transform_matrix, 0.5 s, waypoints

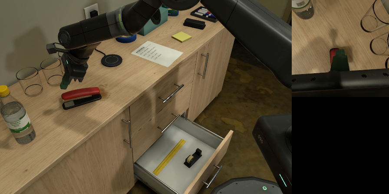R 764 -369 827, 51 0 -86, 31 -93 19, 0. Camera 539 345 1394, -7 -74 -67, -100 10 -1
matrix: 0.802 0.312 0.510 0.764 0.364 -0.931 -0.002 -0.369 0.474 0.187 -0.860 0.827; gripper: 0.000

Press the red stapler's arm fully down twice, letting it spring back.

matrix: 0.803 0.302 0.514 0.774 0.357 -0.934 -0.010 -0.367 0.477 0.192 -0.858 0.772
